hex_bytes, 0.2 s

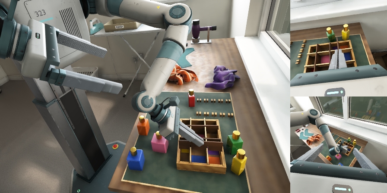R -117 177 394, 67 60 43, 33 28 -90, 128. L 119 543 458, 69 71 -13, -19 0 -98, 3. Camera 636, -8 56 82, 99 15 0

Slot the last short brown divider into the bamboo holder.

8008008008008008000007827FF87A800800800FFF
